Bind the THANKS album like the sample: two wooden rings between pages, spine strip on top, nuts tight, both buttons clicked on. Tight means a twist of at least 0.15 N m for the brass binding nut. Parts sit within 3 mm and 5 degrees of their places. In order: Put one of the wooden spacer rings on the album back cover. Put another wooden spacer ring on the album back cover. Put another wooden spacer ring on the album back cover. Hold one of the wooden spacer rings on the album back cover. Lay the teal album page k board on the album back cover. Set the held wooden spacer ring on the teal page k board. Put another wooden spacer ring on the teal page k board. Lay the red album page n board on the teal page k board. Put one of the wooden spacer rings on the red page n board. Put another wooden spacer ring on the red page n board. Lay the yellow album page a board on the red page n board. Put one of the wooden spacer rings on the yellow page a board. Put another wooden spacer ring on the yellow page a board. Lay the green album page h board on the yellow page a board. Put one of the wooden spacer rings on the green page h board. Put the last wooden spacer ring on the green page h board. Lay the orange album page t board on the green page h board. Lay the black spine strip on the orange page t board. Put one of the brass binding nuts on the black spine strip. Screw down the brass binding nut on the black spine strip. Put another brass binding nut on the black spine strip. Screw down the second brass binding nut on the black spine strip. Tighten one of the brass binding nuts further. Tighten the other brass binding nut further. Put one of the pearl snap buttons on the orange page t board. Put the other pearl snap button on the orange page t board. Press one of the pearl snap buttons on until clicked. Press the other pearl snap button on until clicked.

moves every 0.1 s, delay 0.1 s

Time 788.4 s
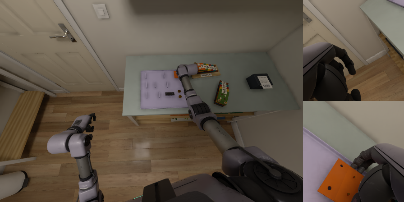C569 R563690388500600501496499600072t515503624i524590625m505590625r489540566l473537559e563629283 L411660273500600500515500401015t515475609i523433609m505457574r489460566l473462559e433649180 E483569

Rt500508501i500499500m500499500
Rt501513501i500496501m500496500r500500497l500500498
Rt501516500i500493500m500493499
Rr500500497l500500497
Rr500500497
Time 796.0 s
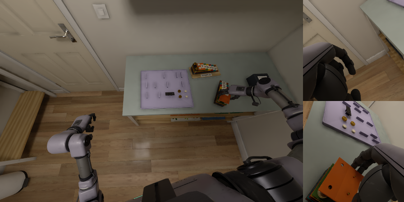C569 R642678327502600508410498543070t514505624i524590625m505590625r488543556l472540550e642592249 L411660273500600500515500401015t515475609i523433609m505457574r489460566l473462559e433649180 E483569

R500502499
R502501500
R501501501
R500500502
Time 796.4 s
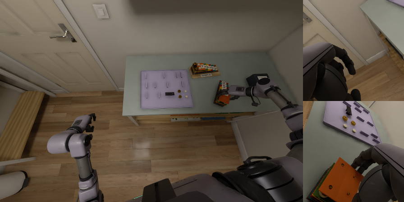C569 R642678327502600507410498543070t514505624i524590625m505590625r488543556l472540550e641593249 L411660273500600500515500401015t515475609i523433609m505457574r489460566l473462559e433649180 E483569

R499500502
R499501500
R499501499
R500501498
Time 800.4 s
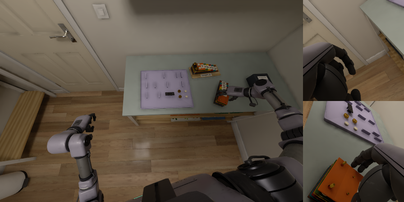C569 R642682328502600507410498543089t515495624i525599625m505599626r488541560l473539554e640598249 L411660273500600500515500401015t515475609i523433609m505457574r489460566l473462559e433649180 E483569

Rr500499505l500499505
Rr500500504l500500504
hold
hold
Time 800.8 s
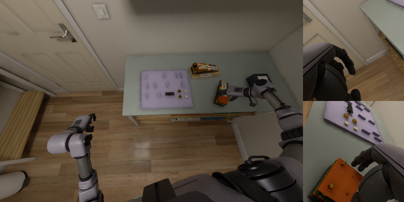C569 R642682328502600507410498543091t515494624i525599625m505600625r489540565l473537559e640598249 L411660273500600500515500401015t515475609i523433609m505457574r489460566l473462559e433649180 E483569

R500495500
R500487500
R490480502500498500500
R471479504500495500500
R452482506499493500500
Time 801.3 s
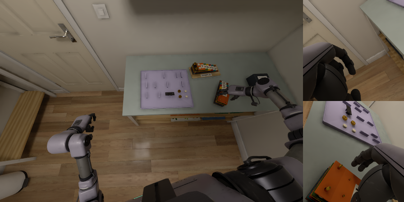C569 R639676328502600508409499542091t515494624i525599625m505600625r489540566l473537559e643589249 L411660273500600500515500401015t515475609i523433609m505457574r489460566l473462559e433649180 E483569

R441487506498492500500
R439491507498492500500
R438494507499492501500
R438495508499492501500
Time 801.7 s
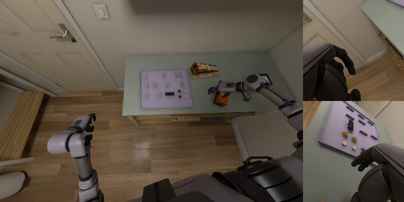C569 R616671331502600505405500532091t515494624i525599625m505600625r489540566l473537559e641593249 L411660273500600500515500401015t515475609i523433609m505457574r489460566l473462559e433649180 E483569

R437497508499491501500
R438499508499491500500
R438500508499492500500
R439501508499492500500
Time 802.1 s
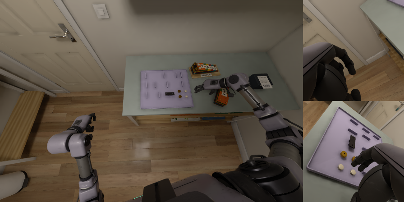C569 R590670334501600504402500519091t515494624i525599625m505600625r489540566l473537559e628617252 L411660273500600500515500401015t515475609i523433609m505457574r489460566l473462559e434649180 E483569

R439504508499492501500
R438507508499491501500
R439511508499492500500
R440514508498492500500
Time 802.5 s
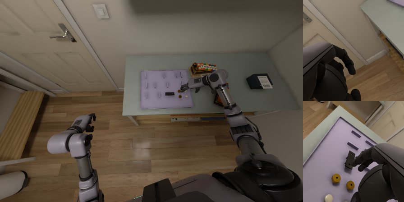C569 R562673337499600502400499507091t515494624i525599625m505600625r489540566l473537559e602635259 L411660273500600500515500401015t515475609i523433609m505457574r489460566l473462559e434649180 E483569

R440518507498492500500
R450517506499493500500
R466515503500495500500
R481512502500497500500
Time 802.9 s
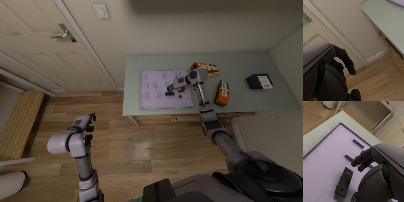C569 R542679339499600500400499497091t515494624i525599625m505600625r489540566l473537559e577641265 L411660273500600500515500401015t515475609i523433609m505457574r489460566l473462559e434649180 E483569

R490509501
R494505501
hold
hold
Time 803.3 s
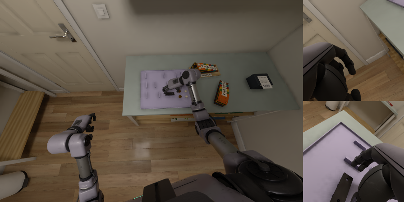C569 R539682340499600500400499496091t515494624i525599625m505600625r489540566l473537559e574642265 L411660273500600500515500401015t515475609i523433609m505457574r489460566l473462559e433649180 E483569

hold
R500511500
R499521499
R499522499
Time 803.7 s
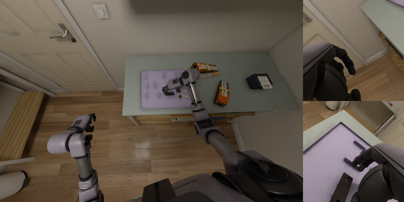C569 R539686340499600500400499496091t515494624i525599625m505600625r489540566l473537559e573642265 L411660273500600500515500401015t515475609i523433609m505457574r489460566l473462559e433649180 E483569

R499514500
R500507500
hold
R500501500
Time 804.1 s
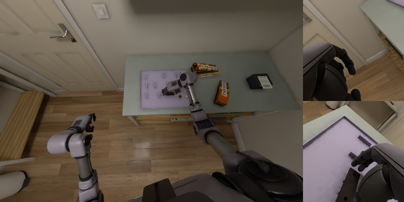C569 R539690340499600500400499496091t515494624i525599625m505600625r489540566l473537559e572642264 L411660273500600500515500401015t515475609i523433609m505457574r489460566l473462559e433649180 E483569

hold
hold
Rt500503500i500498500m500499500
Rt500506500i499494500m500495500
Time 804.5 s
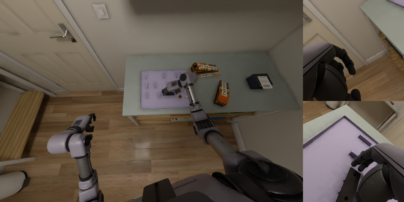C569 R539690340499600500400499496090t515495624i525599625m505600625r489540566l473537559e572642264 L411660273500600500515500401015t515475609i523433609m505457574r489460566l473462559e433649180 E483569

Rt500509500i499492500m500492500
Rt500510500i499490500m500490500
Rt500506500i500495500m500489500
Rt500501500i500499500m500495500
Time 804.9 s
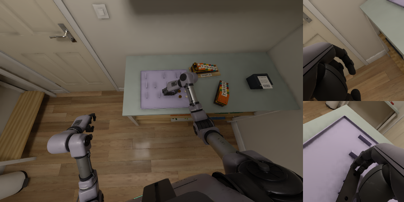C569 R539690340499600500400499496072t515502624i524590625m505589626r489540566l473537559e572642264 L411660273500600500515500401015t515475609i523433609m505457574r489460566l473462559e433649180 E483569

Rt500505500i500499500m500500499
Rt500512500i500496500m500499499r500500498l500500498
Rt501517500i500493500m500495499r500500497
Rm500493500l500500497
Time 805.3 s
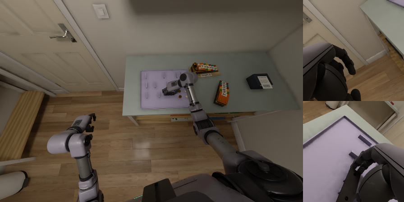C569 R539690340499600500400499496071t515505624i524590625m505591625r489540564l473537558e572642264 L411660273500600500515500401015t515475609i523433609m505457574r489460566l473462559e433649180 E483569

Rt501516500i499491500m500491500r500500497
Rr500500497l500500498
Rl500500498
Rr500501497l500500498
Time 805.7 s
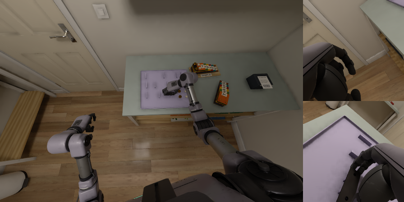C569 R539690340499600500400499496070t515504624i524589625m505590625r489540560l473537555e572642264 L411660273500600500515500401015t515475609i523433609m505457574r489460566l473462559e433649180 E483569

hold
Rr500501497l500501498
hold
hold
R500495500t502516500r500501499l500501499
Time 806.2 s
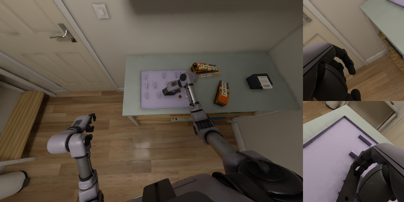C569 R539690340499600500400499496070t515504624i524589625m505590625r488541557l473538553e572642264 L411660273500600500515500401015t515475609i523433609m505457574r489460566l473462559e433649180 E483569

R500490500
R500483500
R500476500m500493499r500501499l500501499
R500466500
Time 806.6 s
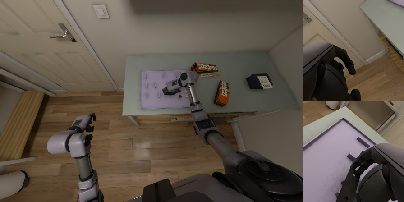C569 R539685340499600500400499496070t515504624i524589625m505590625r488542556l472539552e573642265 L411660273500600500515500401015t515475609i523433609m505457574r489460566l473462559e433649180 E483569

R500460500
R500463500
R500472500
R500486500
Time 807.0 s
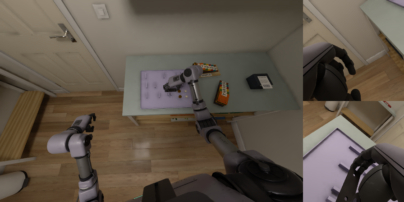C569 R538670340499600500400499496070t515504624i524589625m505590625r488543555l472540551e575640267 L411660273500600500515500401015t515475609i523433609m505457574r489460566l473462559e433649180 E483569

hold
hold
hold
B498497500
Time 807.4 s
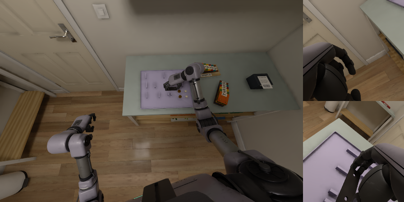C569 R538668340499600500400499496070t515504624i524589625m505590625r488543555l472540551e576640267 L411660273500600500515500401015t515475609i523433609m505457574r489460566l473462559e433649180 E483569

B492490500
B483478500
B475466500
B468457500
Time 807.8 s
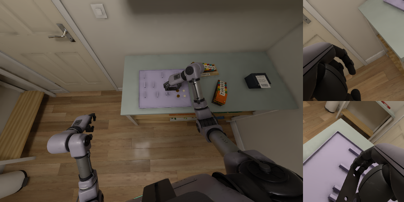C569 R540668339499600500400499497070t515504624i524589625m505590625r488543555l472540551e577640267 L412660273500600500514500401015t515475609i523433609m505457574r489460566l473462559e434650181 E483569

B463450500
R502500499 B461448501
B462448501
B464451501
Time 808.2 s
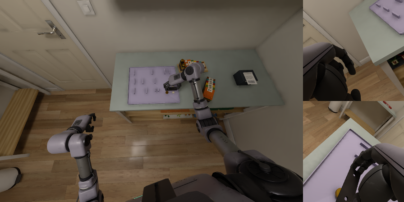C569 R543668338499600500400499496070t515504624i524589625m505590625r488543555l472540551e579640266 L415660272500600500515500401015t515475609i523433609m505457574r489460566l473462559e437649180 E483569

B469458500
B476468500
B484480500
B493491500
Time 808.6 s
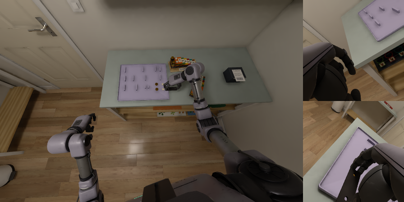C569 R542664338499600500400499496070t515504624i524589625m505590625r488543555l472540551e579636266 L415656271500600500515500401015t515475609i523433609m505457574r489460566l473462559e436646179 E483569

Rt500516500
hold
hold
hold
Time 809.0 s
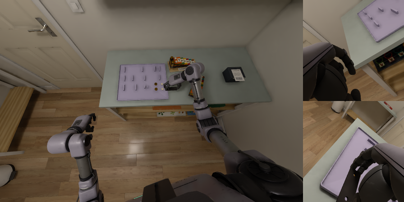C569 R538668338499600500400499497070t514504624i524589625m505590625r488543555l472540551e575640265 L410660272500600500514500401015t515475609i523433609m505457574r489460566l473462559e432649179 E483569

hold
hold
R515500501500504500500
R532501501500509500500
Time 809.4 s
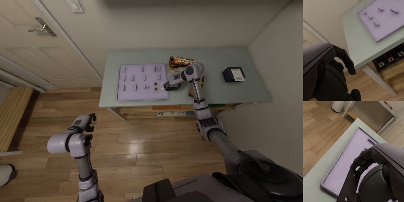C569 R540668338499600500400499498070t514504624i524589625m505590625r488543555l472540551e577640265 L410660272500600500514500401015t515475609i523433609m505457574r489460566l473462559e432649179 E483569

R549503501500514500500
R555504501500516500500
R557505501500516500500
R558507502500516500500
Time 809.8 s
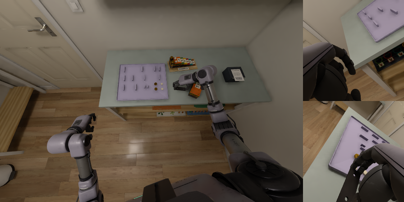C569 R564670338499600500402499522070t514504624i524589625m505590625r488543555l472540551e600635258 L410660272500600500514500401015t515475609i523433609m505457574r489460566l473462559e431649179 E483569

R557508502500516500500
R555509502500516500500
R543507501501512501500t502516500
R529505501501508500500
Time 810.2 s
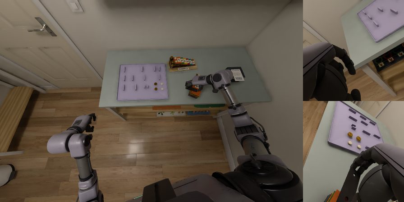C569 R582672339499600500408499539070t514504624i524589625m505590625r488543555l472540551e618624252 L410660272500600500514500401015t515475609i523433609m505457574r489460566l473462559e431649179 E483569

R517503501500505500500
R510502501500503500500
R505501500
hold
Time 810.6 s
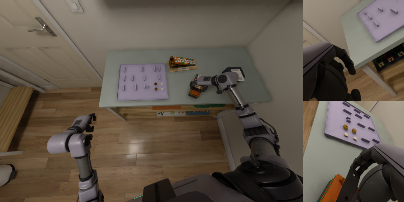C569 R588673339499600501410499544070t515504624i524589625m505590625r488543555l472540551e622621251 L410660272500600500514500401015t515475609i523433609m505457574r489460566l473462559e432649179 E483569

hold
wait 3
R499500500
hold
R499500500
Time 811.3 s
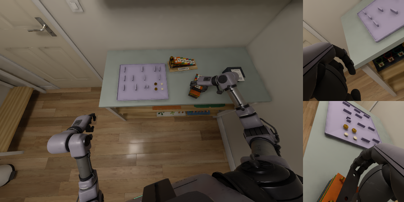C569 R587673339499600501410499544070t515504624i524589625m505590625r488543555l472540551e622622251 L410660272500600500514500401015t515475609i523433609m505457574r489460566l473462559e432649179 E483569

hold
hold
R501505492
R502510486500501500500
R502511487
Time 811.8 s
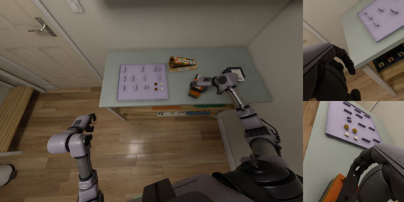C569 R588675336499600501410499544070t515504624i524589625m505590625r488543555l472540551e624621248 L410660272500600500514500401015t515475609i523433609m505457574r489460566l473462559e432649179 E483569

R501507494
R499503500
R500502500
hold
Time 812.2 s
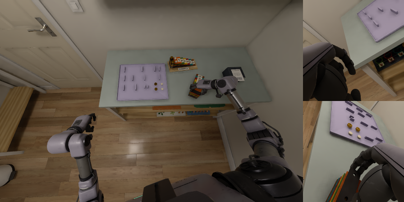C569 R588677335499600501410499545070t515504624i524589625m505590625r488543555l472540551e624621247 L410660272500600500514500401015t515475609i523433609m505457574r489460566l473462559e432649179 E483569

R502501500
R501501501
R500501502
R499501501
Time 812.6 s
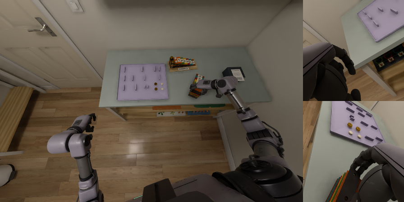C569 R588678335499600501410499545070t515504624i524589625m505590625r488543555l472540551e624621247 L410660272500600500514500401015t515475609i523433609m505457574r489460566l473462559e432649179 E483569

R498501500
hold
R499501498
R500501498
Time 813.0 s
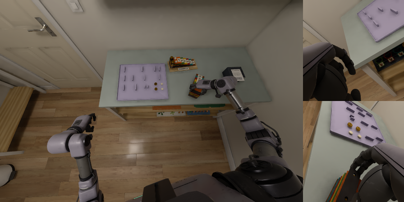C569 R588678335499600501410499545070t515504624i524589625m505590625r488543555l472540551e623622247 L410660272500600500514500401015t515475609i523433609m505457574r489460566l473462559e432649179 E483569

R500502499
hold
R500502499
R500502499
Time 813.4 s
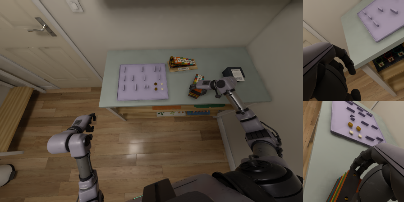C569 R588679335499600501410499545070t515504624i524589625m505590625r488543555l472540551e623622246 L410660272500600500514500401015t515475609i523433609m505457574r489460566l473462559e432649179 E483569

R500502499
hold
R500501500
R500502500
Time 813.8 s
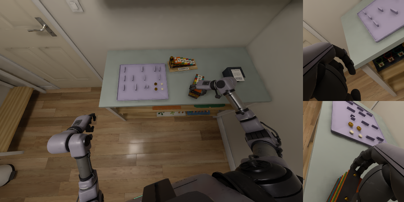C569 R588679335499600501410499545070t515504624i524589625m505590625r488543555l472540551e623622246 L410660272500600500514500401015t515475609i523433609m505457574r489460566l473462559e432649179 E483569

hold
R500501500
hold
R500501500
R500501501
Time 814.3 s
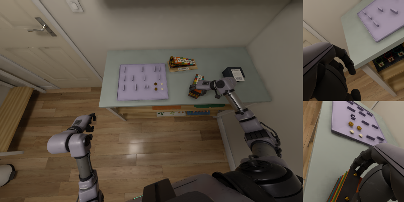C569 R588680335499600501410499545070t515504624i524589625m505590625r488543555l472540551e623623246 L410660272500600500514500401015t515475609i523433609m505457574r489460566l473462559e432649179 E483569

R500502501
hold
R500501500
R500501500
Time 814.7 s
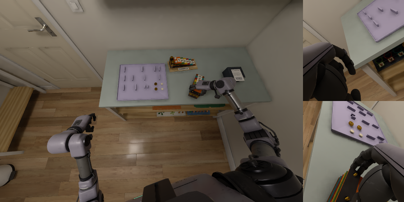C569 R588680335499600501410499545070t515504624i524589625m505590625r488543555l472540551e622623247 L410660272500600500514500401015t515475609i523433609m505457574r489460566l473462559e432649179 E483569

hold
hold
hold
Rt500508500i500496500m500497500
Rt500499500i500499500m500499500
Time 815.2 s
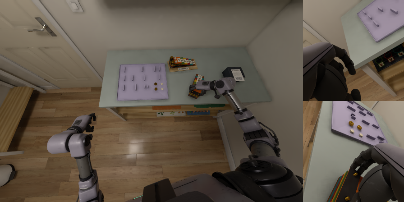C569 R588680335499600501410499545071t515504624i524589625m505590625r488543555l472540551e622623247 L410660272500600500514500401015t515475609i523433609m505457574r489460566l473462559e432649179 E483569

Ri500501500m500501500
hold
Rt501500500i500502500m500501500
Rt500499500m500502500
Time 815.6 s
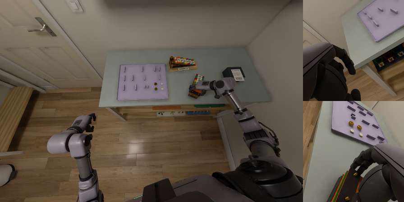C569 R588680335499600501410499545074t515502624i525591625m505591625r488543555l472540551e622623247 L410660272500600500514500401015t515475609i523433609m505457574r489460566l473462559e432649179 E483569

Rt500495500i500505500m500505500r500500501
Rt500493500i501507500m500507500r500498505l500499504
Rr500499505l501498505
Rt500498500r500499505l501498506
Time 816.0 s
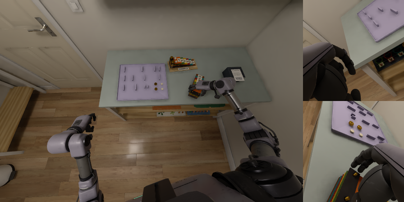C569 R588680335499600501410499545087t515495624i525598625m505598625r488542559l473539554e622623247 L410660272500600500514500401015t515475609i523433609m505457574r489460566l473462559e432649179 E483569

Rr500499505l500499504
Rr500499505l500500503
Rr500499504l500500502
hold
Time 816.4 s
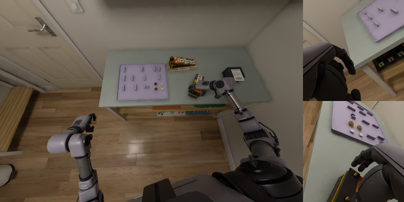C569 R588680335499600501410499545088t515495624i525598625m505598625r489541565l473538559e622623247 L410660272500600500514500401015t515475609i523433609m505457574r489460566l473462559e432649179 E483569

R500494500
R500484500
R501473500
R500468500499500499500
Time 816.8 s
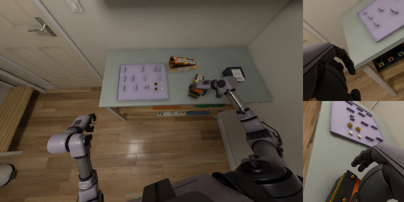C569 R588675335499600501410499545088t515495624i525598625m505598625r489540566l473538559e626619247 L410660272500600500514500401015t515475609i523433609m505457574r489460566l473462559e432649179 E483569

R500474500
R499486500
hold
hold
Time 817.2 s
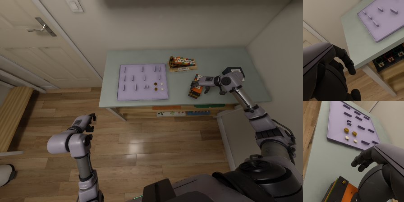C569 R588668335500600500410500545088t515495624i525598625m505598625r489540566l473538559e629614248 L410660272500600500514500401015t515475609i523433609m505457574r489460566l473462559e432649179 E483569

R500500500
R491501502t500504500i500495500m500496500
R475504505t500507500i499491500m500493500
R457507508t500510500i499489500m500490500
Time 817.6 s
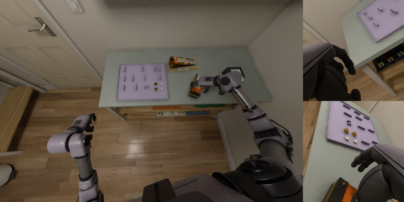C569 R584668336500600500410500545080t515499624i525593625m505595625r489540566l473538559e625619248 L410660272500600500514500401015t515475609i523433609m505457574r489460566l473462559e432649179 E483569

R445509510t500511500i499489500m500489500
R439510511t500511500i499490500m500489500
R436511512t500511500i499490500m500489500
R437510512t500511500i499489500m500489500
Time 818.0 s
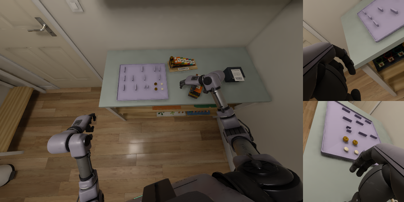C569 R557673341500600500410500545050t515514624i523578625m505579625r489540566l473538559e598638254 L410660272500600500514500401015t515475609i523433609m505457574r489460566l473462559e432649179 E483569

R437510512t500510500i500495500m500489500
R437510512t500508500i500496500m500495500
R436511512t500503500i500496500m500497500
R437511512t500499500i500499500
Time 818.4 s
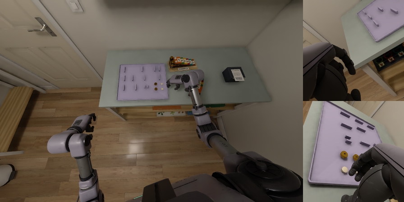C569 R534677345500600499410500545035t515522625i523573625m505572625r489540566l473538559e568644259 L410660272500600500514500401015t515475609i523433609m505457574r489460566l473462559e432649179 E483569

R439510511t500504499i500498500m500496499r500500499l500500499
R448510510t500501500m500499500r500500501l500500501
R463510507t500503500m500499500r500499500l500500501
R479509504t500507499i500496500m500497500r500500498l500500499
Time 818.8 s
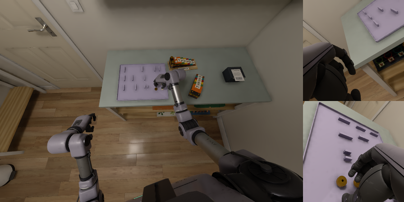C569 R513681349500600499410500544032t515524624i523571625m505570625r489540566l473538560e548641263 L410660272500600500514500401015t515475609i523433609m505457574r489460566l473462559e432649179 E483569

R490506502t500499500i500499500m500501500r500500499l500500499
R495504501t500498500r500500501
Rl500500501
R500500500i500501500r500500501
